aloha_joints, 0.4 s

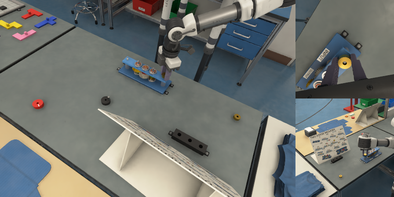R joints -78 106 107 136 90 67 160, 560 75 78, 0 -1 -100, 59 81 -1, 27. Torso joints 671. Base. Camera 1132 273 662, -56 -26 -79, -52 85 9
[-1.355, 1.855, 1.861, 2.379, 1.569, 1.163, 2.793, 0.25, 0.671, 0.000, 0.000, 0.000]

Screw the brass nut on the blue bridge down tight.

[-1.361, 1.858, 1.861, 2.386, 1.580, 1.158, 2.901, 0.38, 0.671, 0.000, 0.000, 0.000]
